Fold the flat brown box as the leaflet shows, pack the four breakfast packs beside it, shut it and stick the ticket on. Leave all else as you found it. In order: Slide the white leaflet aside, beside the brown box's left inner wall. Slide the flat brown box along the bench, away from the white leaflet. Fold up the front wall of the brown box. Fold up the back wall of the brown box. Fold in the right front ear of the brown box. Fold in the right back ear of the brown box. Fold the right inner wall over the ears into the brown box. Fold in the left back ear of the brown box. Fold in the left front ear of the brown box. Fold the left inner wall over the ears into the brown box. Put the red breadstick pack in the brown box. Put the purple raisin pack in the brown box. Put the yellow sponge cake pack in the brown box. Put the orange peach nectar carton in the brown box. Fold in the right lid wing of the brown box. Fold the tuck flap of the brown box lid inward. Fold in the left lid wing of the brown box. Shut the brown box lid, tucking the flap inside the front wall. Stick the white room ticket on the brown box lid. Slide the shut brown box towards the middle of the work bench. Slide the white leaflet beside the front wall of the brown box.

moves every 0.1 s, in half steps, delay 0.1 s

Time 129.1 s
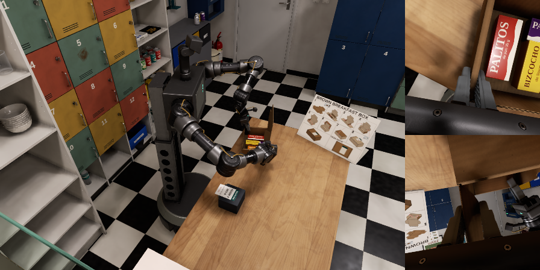C540 R590802580517542589402500518011e523754491 L570817634534594494482501402009e579716674

hold
R501500506
R501500506500502500540
R501500506500502500540
R501500506502502500540
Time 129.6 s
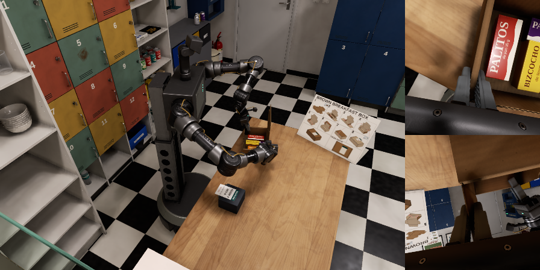C540 R591802581517542589402501518007e523754491 L570817634534594494482501402009e579716674

R502502502500500500531
R502502500500500500500
hold
R498500496500502502506
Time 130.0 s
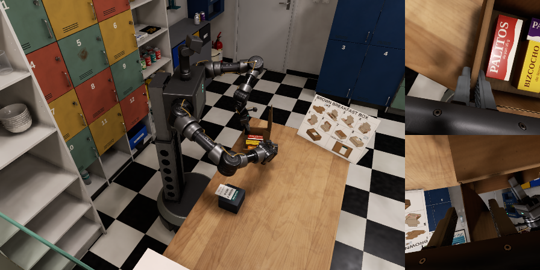C540 R591802581517542589402501518050e523754491 L570817634534594494482501402009e579716674

R489500477
R480500451500500500500
R473502418
R469502404498498498496e453474454
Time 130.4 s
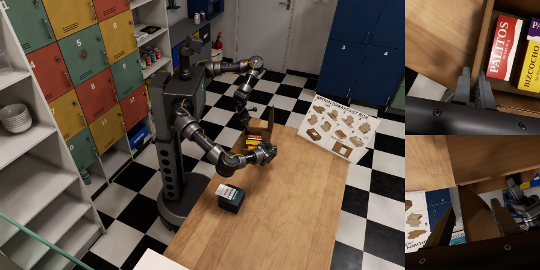C540 R588802577517542589402500519056e520753488 L570817634534594494482500402009e579716674

R464500431482488486500
R459496471465476474493
R458496497454468466500
R458496499452466464496
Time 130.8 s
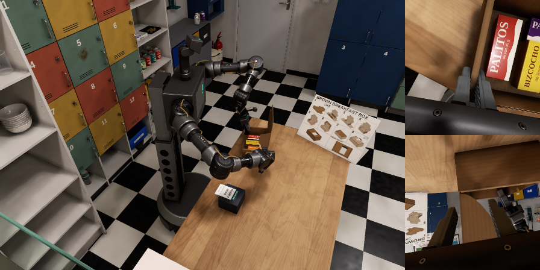C540 R580802563514554583401515507049e514742480 L570817634534594494482501402009e579716674

R458496497452466464500
R458496495452466466497
R462496497451466468500
R465498504451462468497
